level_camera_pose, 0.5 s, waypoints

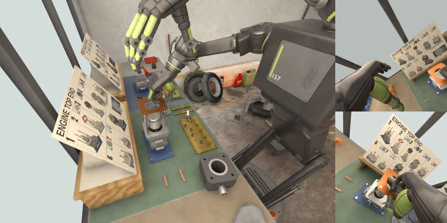R -39 371 487, 0 100 -1, -95 0 -32, 6, tips 18 31 107, 18 60 109, 6 45 63, -10 43 56, -22 42 51. L -11 116 304, 0 100 0, 95 0 30, 96, tips 15 12 123, 21 -106 124, 4 -106 125, -13 -107 122, -28 -104 102. Base. Camera 623, -3 65 76, 100 4 0
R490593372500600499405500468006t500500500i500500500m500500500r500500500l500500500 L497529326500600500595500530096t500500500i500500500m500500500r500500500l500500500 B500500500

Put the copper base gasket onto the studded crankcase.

R490595372500600499405500468000t500508495i502490494r500499500l501499501
